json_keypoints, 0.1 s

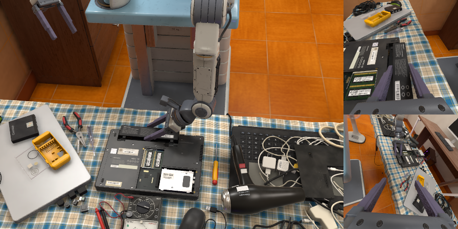R 473 -312 895, 53 54 -66, 85 -40 35, 80. L 680 -6 651, 0 -75 -66, -100 0 0, 45. Camera 1409 212 1655, -63 -12 -77, -13 99 -4
{"right": {"points": [409.7, -376.6, 974.1, 430.4, -292.0, 877.6, 515.1, -332.1, 912.4]}, "left": {"points": [680.1, 84.1, 730.6, 647.3, -5.7, 651.2, 711.9, -6.0, 651.2]}}

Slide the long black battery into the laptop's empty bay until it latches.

{"right": {"points": [409.5, -376.6, 974.2, 430.3, -292.0, 877.7, 515.0, -332.1, 912.5]}, "left": {"points": [681.5, 84.0, 730.4, 643.9, -5.9, 651.0, 718.4, -6.2, 651.0]}}
